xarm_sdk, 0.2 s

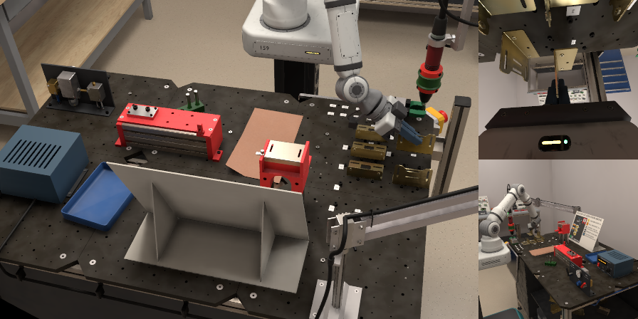R 523 452 94, 0 79 -61, -100 0 1, 2. Camera 1741 379 1125, -69 -24 -68, -27 96 -6
arm.set_servo_cartesian([523.3, 451.8, 93.7, 179.1, 52.3, -90.8])
arm.set_gripper_position(13)

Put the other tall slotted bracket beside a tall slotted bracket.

arm.set_servo_cartesian([522.9, 452.5, 77.1, 179.9, 51.7, -90.2])
arm.set_gripper_position(2)
